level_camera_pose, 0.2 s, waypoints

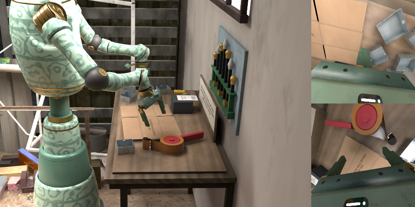R 15 756 1662, 34 94 -2, -63 21 -74, 110. L -64 774 2113, 2 99 -11, -10 11 99, 0. Base. Camera 1693, 1 38 92, 100 -2 0
R504689665534594498437521426110 L484694778502599489490511599000 B500500500

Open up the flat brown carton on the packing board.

R504689665534594498437522426110 B494501518
